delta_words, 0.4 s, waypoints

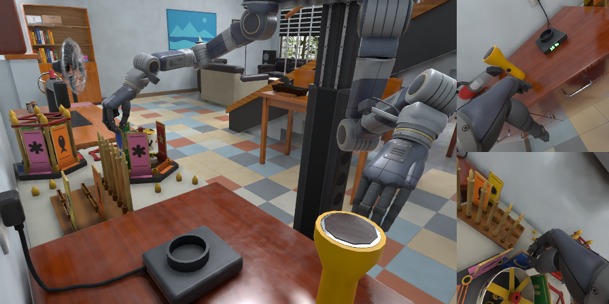R -357 269 873, -5 100 -5, -74 -8 -67, 0, tips 15 41 125, 23 55 125, 6 55 125, -10 43 56, -22 42 51. L 267 287 432, 0 100 0, 78 0 63, 96, tips 15 12 123, 21 -106 124, 4 -106 125, -13 -107 122, -28 -104 102. Base. Camera 1181, 0 37 93, 100 -1 0

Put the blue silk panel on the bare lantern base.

R left 1 down 7 ccw 5t500501500i500500500m500499499r500500500l500500500 L right 0 B500500500
